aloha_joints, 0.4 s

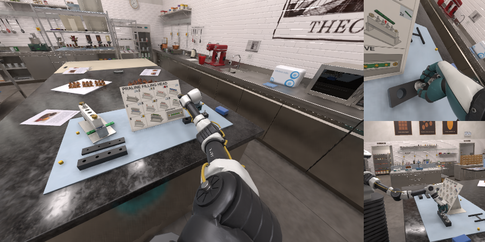R joints 37 60 49 21 -71 42, 382 -804 68, 0 0 -100, 26 -97 0, 26, tips 15 26 124, 24 68 125, 6 67 125, -10 40 66, -21 39 60. Torso joints 346. Base. Head -58 34. Camera 56 -83 563, 41 -70 -58, -85 -53 3
[0.646, 1.039, 0.851, 0.375, -1.234, 0.738, 0.27, 0.015, 0.026, 0.124, 0.024, 0.068, 0.125, 0.006, 0.067, 0.125, -0.010, 0.040, 0.066, -0.021, 0.039, 0.060, 0.346, 0.000, 0.000, 0.000, -1.016, 0.599]

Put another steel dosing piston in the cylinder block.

[0.635, 1.032, 0.842, 0.373, -1.213, 0.745, 0.12, 0.015, 0.034, 0.124, 0.024, 0.061, 0.125, 0.006, 0.058, 0.125, -0.010, 0.040, 0.066, -0.021, 0.040, 0.060, 0.346, 0.000, 0.000, 0.000, -1.016, 0.599]
